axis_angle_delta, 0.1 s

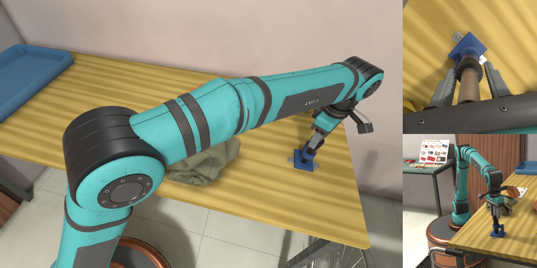R 509 -674 128, 0 -1 -100, -73 68 -1, 45. Base. Camera 39 -353 653, 66 6 -75, 10 -100 1

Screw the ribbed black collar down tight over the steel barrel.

position: 0.0 -0.1 0.0; rotation: 0.01 0.02 1.00 30.8
base: 0.0 0.0 0.0
